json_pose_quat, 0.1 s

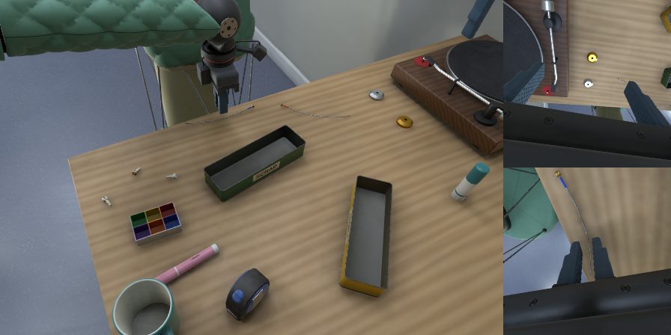R 446 -32 45, 0 0 -100, 100 5 0, 16. L 645 421 278, 0 0 -100, 0 -100 0, 110. Camera 1044 -185 576, -59 23 -78, 33 94 3
{"right": {"position": [0.446, -0.032, 0.045], "rotation": [0.000, -0.689, -0.725, 0.000], "gripper": 0.016}, "left": {"position": [0.645, 0.421, 0.278], "rotation": [0.000, 1.000, 0.000, -0.001], "gripper": 0.110}}

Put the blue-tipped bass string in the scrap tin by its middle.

{"right": {"position": [0.445, -0.035, 0.024], "rotation": [-0.001, -0.688, -0.725, -0.001]}, "left": {"position": [0.645, 0.422, 0.278]}}
